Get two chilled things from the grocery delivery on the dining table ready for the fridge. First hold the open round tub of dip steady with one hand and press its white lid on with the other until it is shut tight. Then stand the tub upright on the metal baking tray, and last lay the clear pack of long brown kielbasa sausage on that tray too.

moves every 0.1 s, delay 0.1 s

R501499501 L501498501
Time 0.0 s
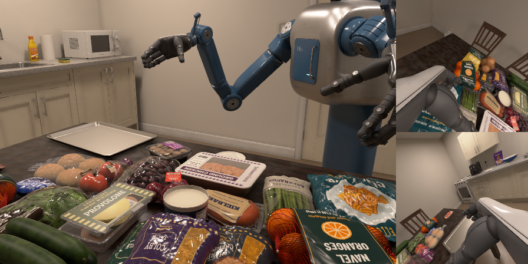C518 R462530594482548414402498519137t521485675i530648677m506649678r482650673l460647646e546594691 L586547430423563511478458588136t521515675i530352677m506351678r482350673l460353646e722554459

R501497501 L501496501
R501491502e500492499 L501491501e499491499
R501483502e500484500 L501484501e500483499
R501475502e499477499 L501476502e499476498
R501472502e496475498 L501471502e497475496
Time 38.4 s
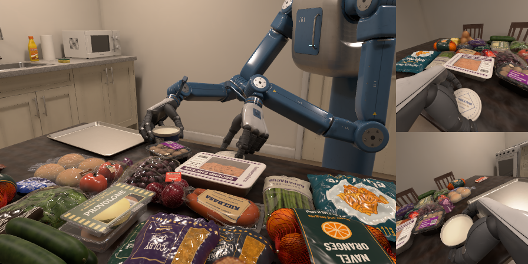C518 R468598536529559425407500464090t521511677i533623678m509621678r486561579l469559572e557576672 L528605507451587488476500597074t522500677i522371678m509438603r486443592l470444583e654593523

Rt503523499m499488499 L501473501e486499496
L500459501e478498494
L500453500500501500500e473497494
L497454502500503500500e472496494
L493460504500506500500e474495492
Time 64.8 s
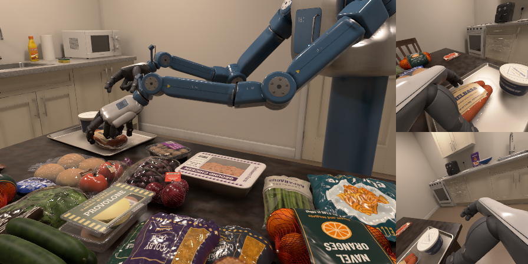C518 R404570635467559426409500540120t521496677i534637678m509637678r486557594l470555584e554565707 L415598543470589535582505557129t521510676i533360678m509360677r486443594l470445584e570551520

L511463500e499495490
L517461501e502498487
L523460500e506501485
L528459500e507502486
L531458500t500499500e507499481
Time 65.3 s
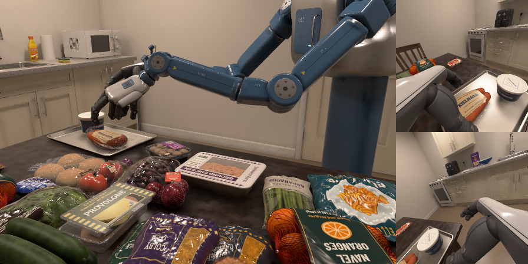C518 R404570635467559426408500540120t521496677i534637678m509637678r486557594l470555584e554565707 L422580543469589534581506558125t521507676i533361678m509360678r486443594l470445585e573552513

L531458500e505491472
L523470500e501489476
L511485500
hold
hold
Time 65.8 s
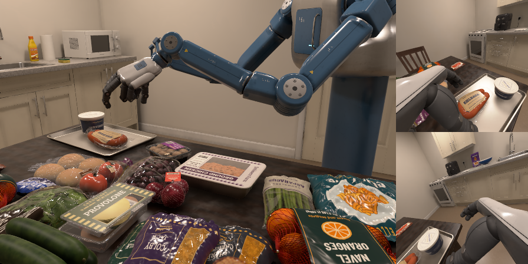C518 R405569635467559426409500540120t521496677i534637678m509637678r486557594l470555584e554565707 L432566544469589534581506558124t521506676i533361678m509361678r486443594l470445585e577551503

hold
hold
L503498499
L503498498
hold
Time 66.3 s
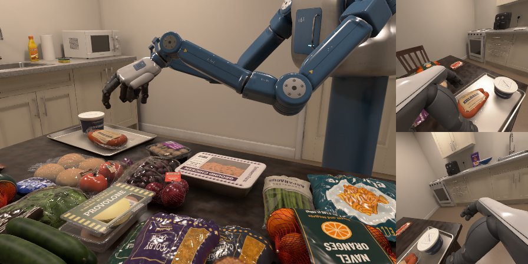C518 R404569635467559426409500540120t521496677i534637678m509637678r486557594l470555584e554565707 L432566544470589535582505557124t521506676i533361678m509361678r486443594l470445585e576551503

L502499498
hold
hold
L501498499
hold
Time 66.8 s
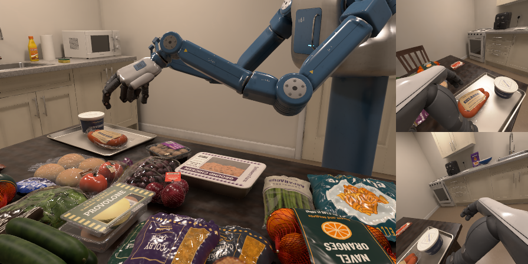C518 R404570635467559426409500540120t521496677i534637678m509637678r486557594l470555584e554565707 L432566543470589535582505557124t521506676i533361678m509361678r486443594l470445585e577551502

hold
hold
hold
hold
hold
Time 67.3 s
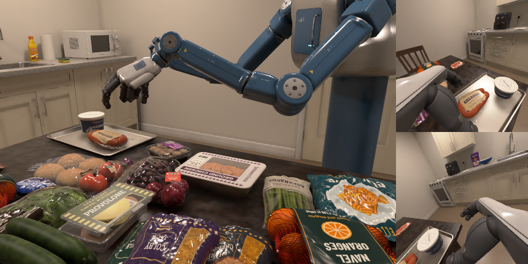C518 R404570635467559426409500540120t521496677i534637678m509637678r486557594l470555584e554565707 L432566543470589535582505557124t521506676i533361678m509361678r486443594l470445585e576551502

done
